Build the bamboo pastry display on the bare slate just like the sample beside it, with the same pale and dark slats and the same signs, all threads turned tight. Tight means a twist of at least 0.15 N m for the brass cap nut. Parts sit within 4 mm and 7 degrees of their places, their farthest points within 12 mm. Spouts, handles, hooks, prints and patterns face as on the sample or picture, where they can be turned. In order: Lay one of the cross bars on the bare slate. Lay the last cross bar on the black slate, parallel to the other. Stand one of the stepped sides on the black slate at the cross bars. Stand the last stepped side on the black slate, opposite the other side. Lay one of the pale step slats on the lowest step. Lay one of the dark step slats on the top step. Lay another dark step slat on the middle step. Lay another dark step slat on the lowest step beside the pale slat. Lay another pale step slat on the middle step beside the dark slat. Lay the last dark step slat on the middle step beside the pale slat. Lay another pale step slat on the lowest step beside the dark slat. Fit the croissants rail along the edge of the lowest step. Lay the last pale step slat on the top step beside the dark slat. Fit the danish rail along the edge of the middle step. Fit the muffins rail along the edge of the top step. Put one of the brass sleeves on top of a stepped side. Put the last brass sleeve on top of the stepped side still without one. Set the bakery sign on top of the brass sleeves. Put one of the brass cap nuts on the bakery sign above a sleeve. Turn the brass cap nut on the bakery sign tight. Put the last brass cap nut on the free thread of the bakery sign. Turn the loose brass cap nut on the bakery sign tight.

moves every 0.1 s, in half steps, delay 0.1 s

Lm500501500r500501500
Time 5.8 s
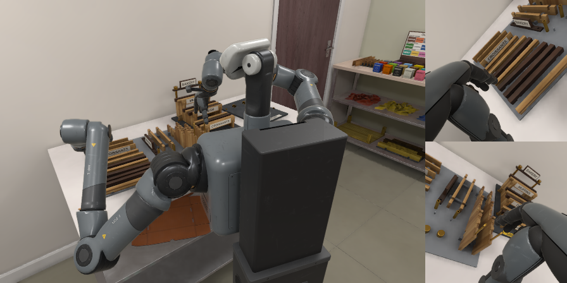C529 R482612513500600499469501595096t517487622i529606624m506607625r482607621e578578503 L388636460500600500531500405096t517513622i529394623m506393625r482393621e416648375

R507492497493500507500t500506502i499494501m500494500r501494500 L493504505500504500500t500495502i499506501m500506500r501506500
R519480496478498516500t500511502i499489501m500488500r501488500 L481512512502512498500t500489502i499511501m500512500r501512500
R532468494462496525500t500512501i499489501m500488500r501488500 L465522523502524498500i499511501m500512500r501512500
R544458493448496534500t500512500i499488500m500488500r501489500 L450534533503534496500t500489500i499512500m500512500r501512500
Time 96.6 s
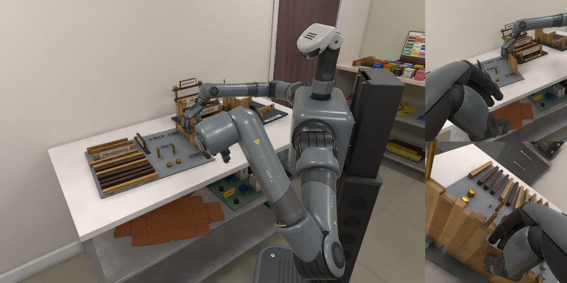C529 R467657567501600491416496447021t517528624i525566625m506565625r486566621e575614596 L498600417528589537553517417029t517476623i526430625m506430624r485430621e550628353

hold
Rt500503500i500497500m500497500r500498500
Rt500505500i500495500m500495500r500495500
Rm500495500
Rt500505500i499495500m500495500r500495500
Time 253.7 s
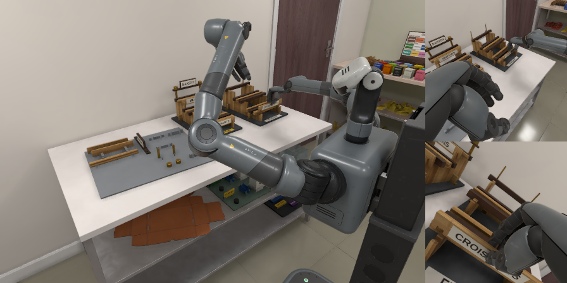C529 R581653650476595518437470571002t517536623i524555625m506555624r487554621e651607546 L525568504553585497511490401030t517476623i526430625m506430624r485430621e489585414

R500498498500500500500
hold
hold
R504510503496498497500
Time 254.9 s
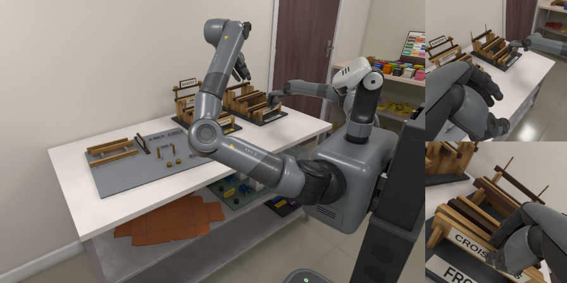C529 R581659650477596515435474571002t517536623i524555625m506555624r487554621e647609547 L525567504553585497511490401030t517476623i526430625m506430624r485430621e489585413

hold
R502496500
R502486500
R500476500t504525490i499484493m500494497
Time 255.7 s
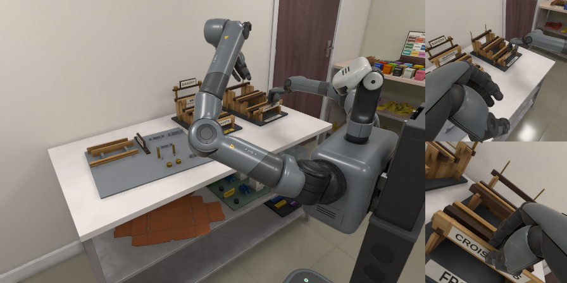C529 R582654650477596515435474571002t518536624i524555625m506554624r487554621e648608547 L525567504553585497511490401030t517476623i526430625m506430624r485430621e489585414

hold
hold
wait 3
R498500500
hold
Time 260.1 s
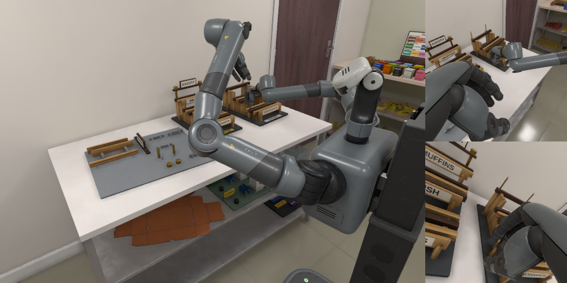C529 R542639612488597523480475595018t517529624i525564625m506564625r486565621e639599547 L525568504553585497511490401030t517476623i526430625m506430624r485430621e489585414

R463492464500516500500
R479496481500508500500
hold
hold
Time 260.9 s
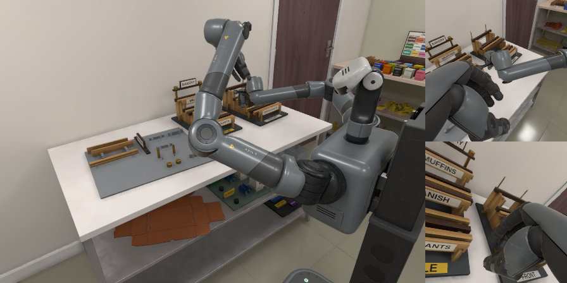C529 R533638604492596525493474596018t517529624i525564625m506564625r486565621e629599548 L525567504553585497511490401030t517476623i526430625m506430624r485430621e489585414

B526500495
B539500492
B549499489
B556499488
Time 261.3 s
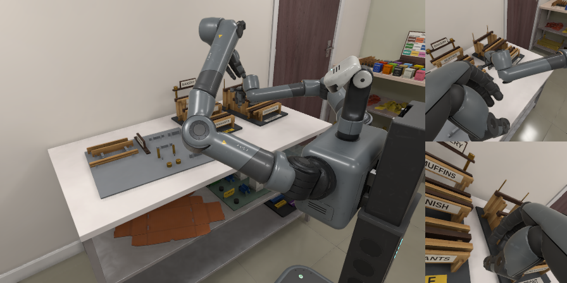C529 R528637611492596525493474596018t517529624i525564625m506564625r486565621e623599554 L519567511553585497510491401030t517476623i526430625m506430624r485430621e482585422

B560499488
B561499489
B558499489
B553499491
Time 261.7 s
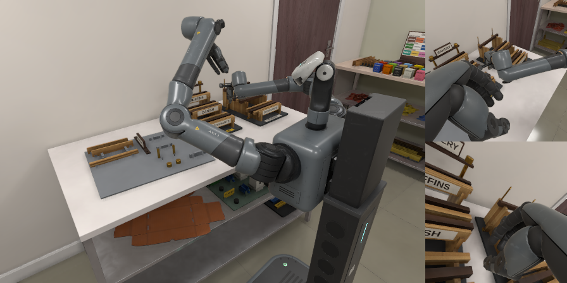C529 R518638629493596525496474597018t517529624i525564625m506564625r486565621e610599572 L506567530553585495507490401030t517476623i526430625m506430624r485430621e464585444

B546500493
B535500495
B522500496
B509500498
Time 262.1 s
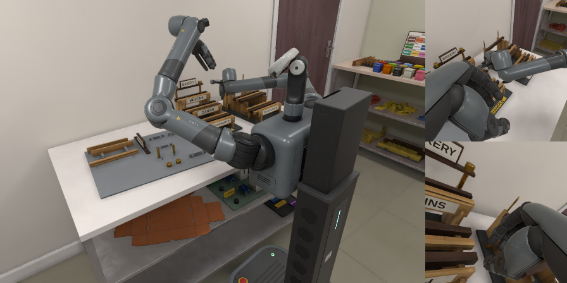C529 R507638649494597525499475597018t517529624i525564625m506564625r486565621e599599586 L492568550553585493504490401030t517476623i526430625m506430624r485430621e450585462

B501500505
B499500517
B499500531
R492502498 B500500543
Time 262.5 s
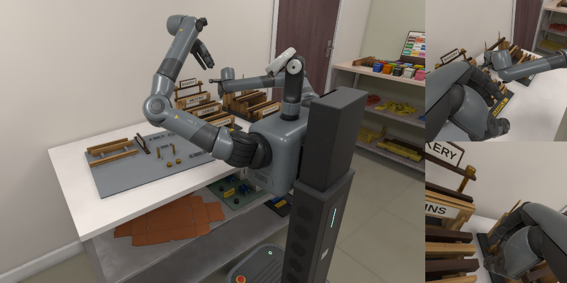C529 R506638650493596525499474597018t517529624i525564625m506564625r486565621e596599588 L491567551553585494504490401030t517476623i526430625m506430624r485430621e449585462

L492502498 B500500553
R496498497 B500500560
L501498496 B500500567
R500498498 B500500573
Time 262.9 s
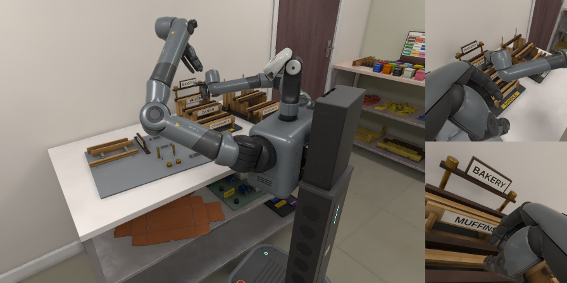C529 R481638640490597524486475596018t517529624i525564625m506564625r486565621e577599590 L480568540553585501517490402030t517476623i526430625m506430624r485430621e450585444

L498500498 B500500577
B500500580
R498498498 B500500580
B500500578
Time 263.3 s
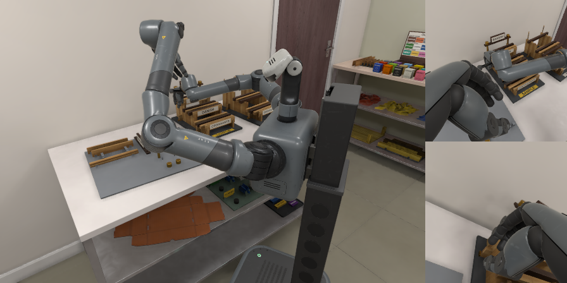C529 R440638612484597521463475589018t517529624i525564625m506564625r486565621e549599589 L464568515551585514541490409030t517476623i526430625m506430624r485430621e457585418

B500500574
R502500500 B500500568
B500500561
R502500502 B500500551
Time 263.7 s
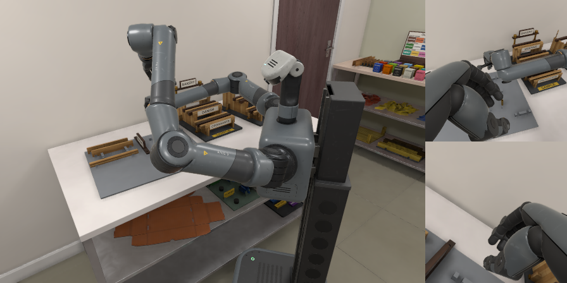C529 R410638579480596517444474579018t517529624i525564625m506564625r486565621e521599581 L455568490547585525560490421030t517476623i526430625m506430624r485430621e470585394

L502500502 B500500542
R503500505 B500500531
L501500504 B500500519
hold
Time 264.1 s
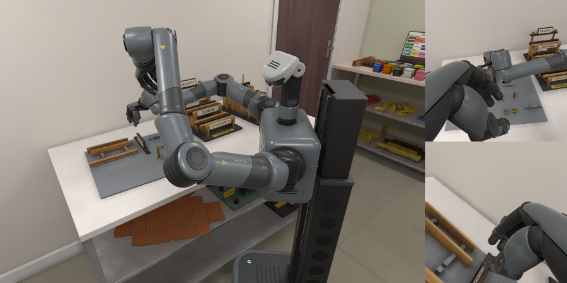C529 R396638558478596515434474571018t517529624i525564625m506564625r486565621e506599574 L452568475543585531570490429030t517476623i526430625m506430624r485430621e480585382

R501500504 L501498504
hold
hold
hold
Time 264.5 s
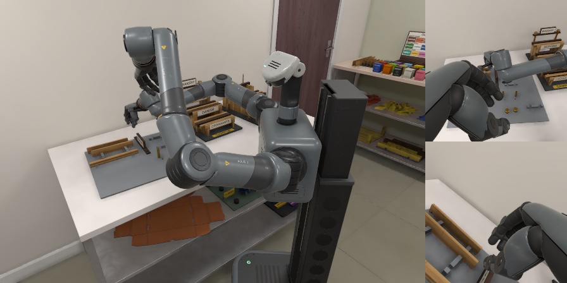C529 R395638556478596514433474570018t517529624i525564625m506564625r486565621e505599573 L452567474543585531571490430030t517476623i526430625m506430624r485430621e481585381

hold
hold
hold
R488512489500504500500
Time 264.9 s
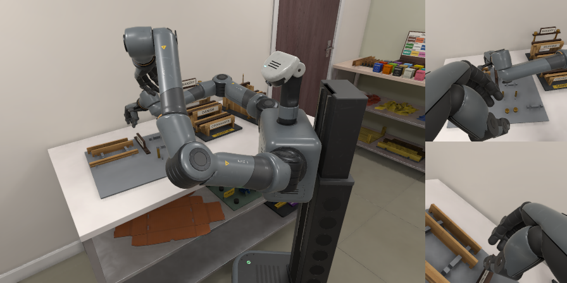C529 R395638556478596514433474570018t517529624i525564625m506564625r486565621e505599574 L452567474543585531571490430030t517476623i526430625m506430624r485430621e481585381

R472526476500508500500
R453546460500512498500
R439560449500516498500
R434570444502518500500
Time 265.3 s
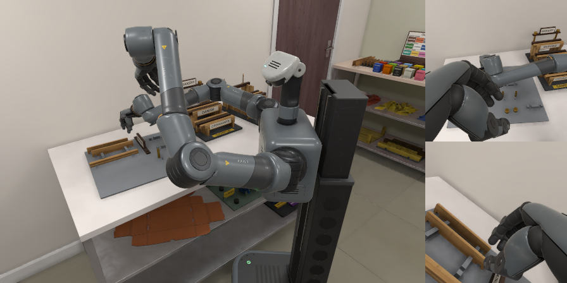C529 R388644550480597516438475574018t517529624i525564625m506564625r486565621e498602567 L452567474543585531571490430030t517476623i526430625m506430624r485430621e481585381

R437570446502518500500
R448566455502516500500
R458558465500512500500
R474546478500508500500
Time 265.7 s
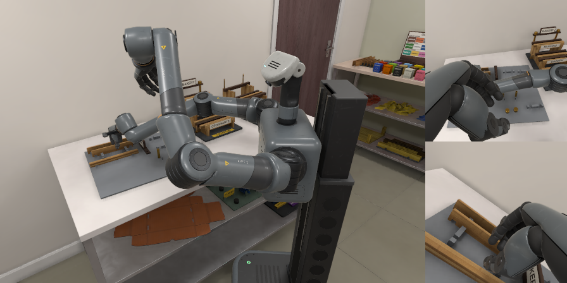C529 R375658540482596519448474581018t517529624i525564625m506564625r486565621e484612547 L452567474543585531571490430030t517476623i526430625m506430624r485430621e481585381

R488534489
R495518495
R498506500
R500500500
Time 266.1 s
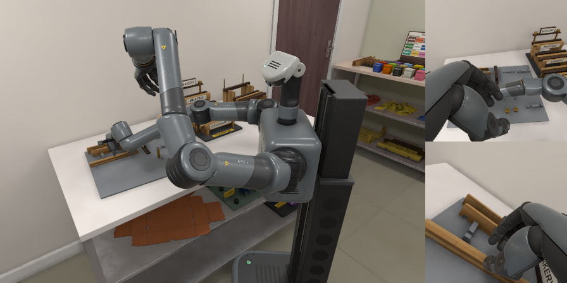C529 R372664537483597520450474582018t517529624i525564625m506564625r486565621e481617537 L452567474543585531571490430030t517476623i526430625m506430624r485430621e481585381

hold
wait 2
R502498502
hold
hold
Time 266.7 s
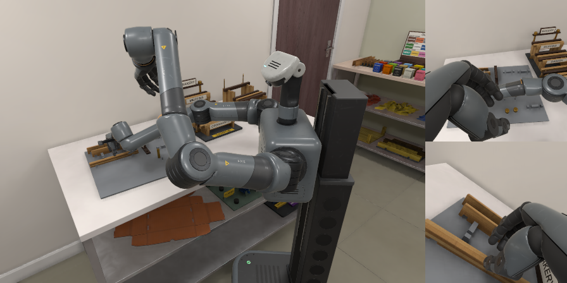C529 R372664538482596520450474582018t517529624i525564625m506564625r486565621e481617537 L452567474543585531571490430030t517476623i526430625m506430624r485430621e481585381

hold
R500510502e498498498
R501520504502502500500
R502524502
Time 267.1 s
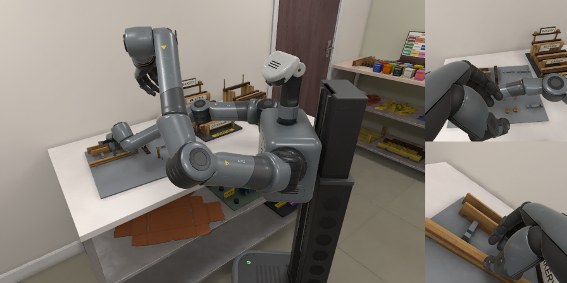C529 R372666538482596520450474583018t517529624i525564625m506564625r486565621e481617537 L452567474543585531571490430030t517476623i526430625m506430624r485430621e481585381

R500526500
R500524500
R502522500
R502512502
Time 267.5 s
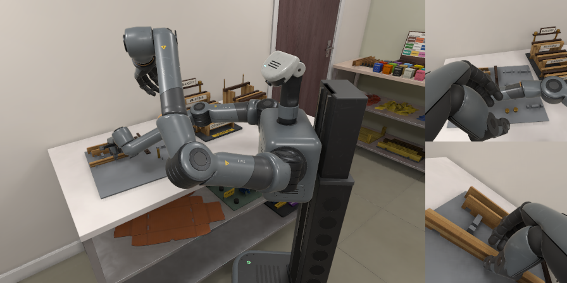C529 R372670538482596521450473583018t517529624i525564625m506564625r486565621e480620536 L452567474543585531571490430030t517476623i526430625m506430624r485430621e481585381

hold
R500500500
Rt500504500i500496500m500497500r500497500
Rt500506500i499494500m500495500r500495500
Rt500506500i499494500m500495500r500495500
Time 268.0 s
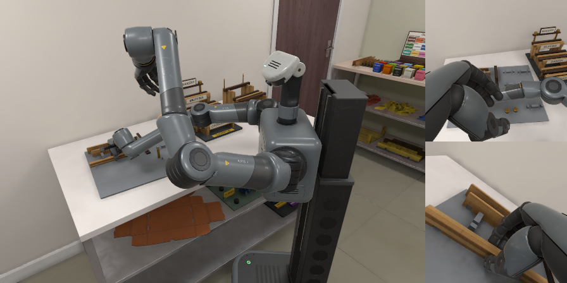C529 R373672539482596521450473583017t517530624i525564625m506564625r486564621e481620536 L452567474543585531571490430030t517476623i526430625m506430624r485430621e481585381

Rt500505499i500497499m500499500r500499500
Rt501513495i500494497m500498498r500498499
Rt502521492i499490495m500496497r500497499
Rt502523491i499488495m500495497
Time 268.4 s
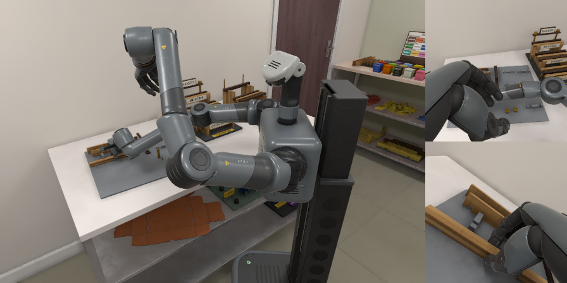C529 R373672538482596521450473583013t517531624i525561625m506562625r486562621e481620536 L452567474543585531571490430030t517476623i526430625m506430624r485430621e481585381

Rt502521492i499488496r500497499
R500498500r500497499
hold
Rt502520493
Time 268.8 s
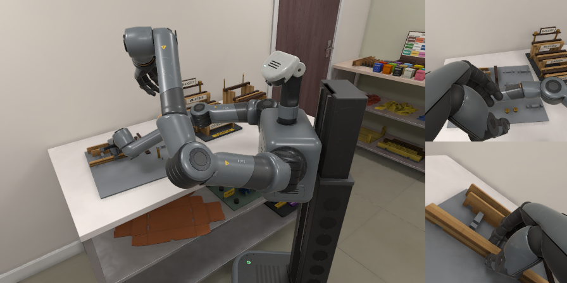C529 R373672539482596521450473583012t517533623i525561624m506561624r486561621e481620536 L452567474543585531571490430030t517476623i526430625m506430624r485430621e481585381

R500496500
R500478500
R502456500
R505426505
R510402510e507446534
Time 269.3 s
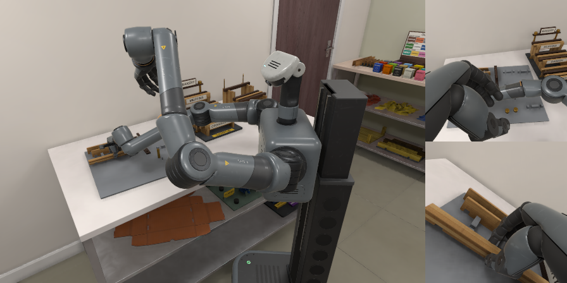C529 R372669539482596521450473583012t517533623i525561624m506561624r486561621e481618537 L452567474543585531571490430030t517476623i526430625m506430624r485430621e481585381

R523386525500498502500e517432555
R541386539
R559402559500498500500
R573420574502498500500
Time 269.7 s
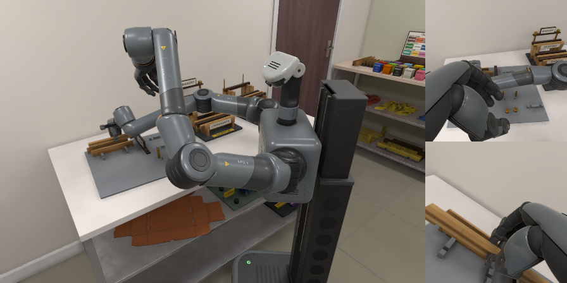C529 R377646543481596520450473582012t517533623i525561624m506561624r486561621e485606548 L452567474543585531571490430030t517476623i526430625m506430624r485430621e481585381

R583446584502498500500
R590464588502498500500e590472598
R593476593502498500500e598478589
R593480593502496500500e604480579
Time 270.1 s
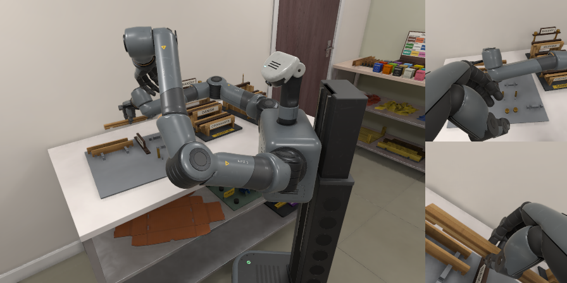C529 R395633560480596521449471581012t517533623i525561624m506561624r486561621e500598569 L452567474543585531571490430030t517476623i526430625m506430624r485430621e481585381

R593484593e607484565
R595484593502498498500e614484554
R593482593502498500500
R593482593502498500500
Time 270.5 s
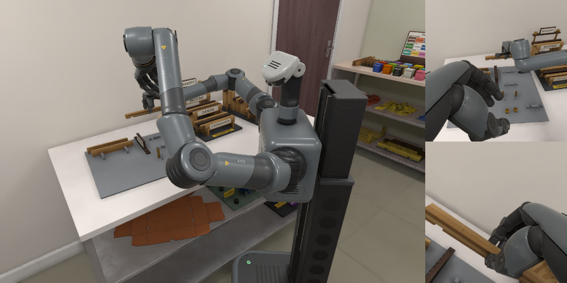C529 R415629580479595522447470579012t517533623i525561624m506561624r486561621e524595584 L452567474543585531571490430030t517476623i526430625m506430624r485430621e481585381

R592482590502496500500
R592482590502496500500
R594480591502498500500
R594480591502498498500
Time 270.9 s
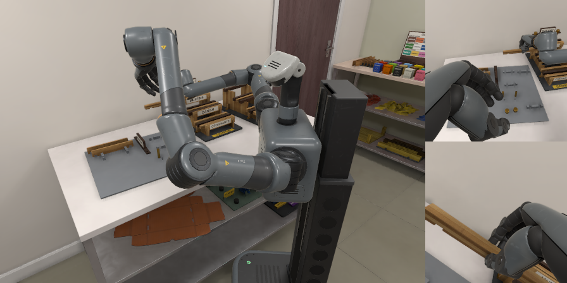C529 R435625600477595522445468578012t517533623i525561624m506561624r486561621e549592589 L452567474543585531571490430030t517476623i526430625m506430624r485430621e481585381

R592480590504498499500
R593482593502498500500e595498477
R593482593502498500500
R595482593502498500500
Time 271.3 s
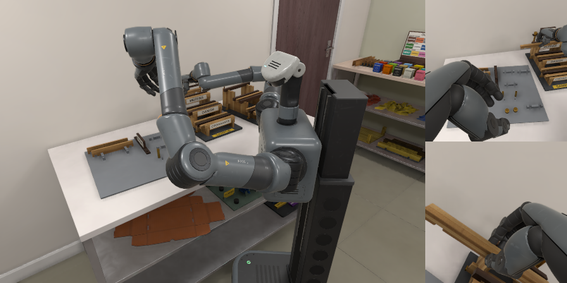C529 R455622620477594523444467576012t517533623i525561624m506561624r486561621e572590585 L452567474543585531571490430030t517476623i526430625m506430624r485430621e481585381

R594482591502498500500
R592482590502498500500
R591482592502498500500
R593480593502498500500e537508479
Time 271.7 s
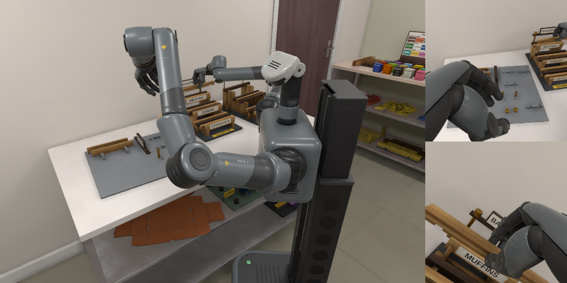C529 R475618639475594524443466575012t517533623i525561624m506561624r486561621e586590578 L452567474543585531571490430030t517476623i526430625m506430624r485430621e481585381

R593480593504498501500e529514486
R595480593504498501500
R595482593502498500500
R594482591502498500500
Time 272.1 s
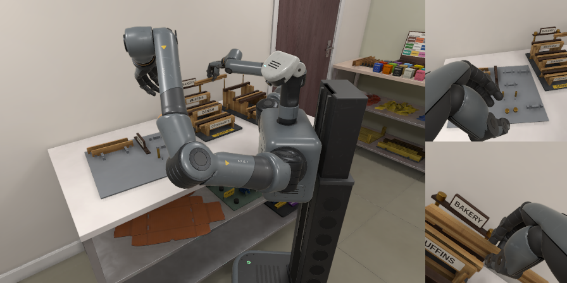C529 R495614659474593524441464573012t517533623i525561624m506561624r486561621e592591575 L452567474543585531571490430030t517476623i526430625m506430624r485430621e481585381

R594482591502498500500t503520493m500496499r500496498
R596484591502498500500e481524521
R595490593
R594500591502498500500t502521493r500498499
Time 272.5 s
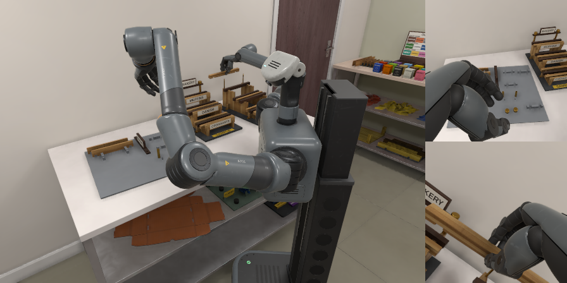C529 R515610679472593524440463571012t518533623i525561625m506561624r486560620e591595577 L452567474543585531571490430030t517476623i526430625m506430624r485430621e481585381

R587520583
R577544573
R560562557502500498500
R543574539
